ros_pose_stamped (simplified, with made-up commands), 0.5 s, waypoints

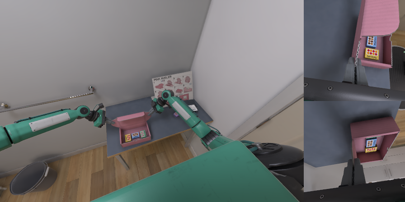R 580 -162 933, 2 65 -76, -100 3 0, 2. L 596 106 933, -4 -64 -77, -100 5 1, 2. Base. Camera 132 -26 1556, 66 -23 -72, -33 -94 0
right_pose: {position: {x: 0.5804, y: -0.1618, z: 0.9333}, orientation: {x: -0.653, y: 0.674, z: 0.240, w: 0.248}}
right_gripper: {position: 0.0019}
left_pose: {position: {x: 0.5956, y: 0.1062, z: 0.9326}, orientation: {x: 0.649, y: -0.680, z: 0.231, w: 0.251}}
left_gripper: {position: 0.0019}
base: {forward: 0.0000, left: 0.0000, turn_left: 0.000}

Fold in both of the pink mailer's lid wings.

right_pose: {position: {x: 0.5701, y: -0.1603, z: 0.9336}, orientation: {x: -0.549, y: 0.761, z: 0.199, w: 0.282}}
right_gripper: {position: 0.0003}
left_pose: {position: {x: 0.5845, y: 0.1044, z: 0.9329}, orientation: {x: 0.739, y: -0.582, z: 0.267, w: 0.210}}
left_gripper: {position: 0.0000}
base: {forward: -0.0002, left: -0.0001, turn_left: 0.000}
